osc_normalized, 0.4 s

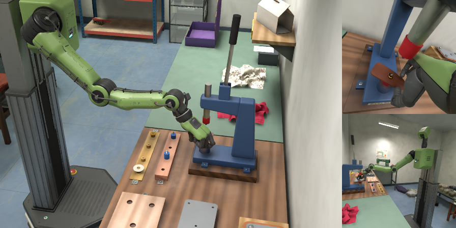R 723 -273 99, 6 12 -99, 90 -44 0, 17, tips 17 24 107, 17 68 108, 6 44 65, -10 42 58. Base. Camera 839 -1522 1053, -16 83 -54, 98 19 0

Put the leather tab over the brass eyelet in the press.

[0.029, -0.037, 0.012, 0.030, -0.018, -0.058, 0.42, -0.017, -0.055, 0.007, -0.007, 0.067, 0.002, 0.000, -0.007, 0.012, 0.000, -0.001, 0.008, 0.000, 0.000, 0.000]
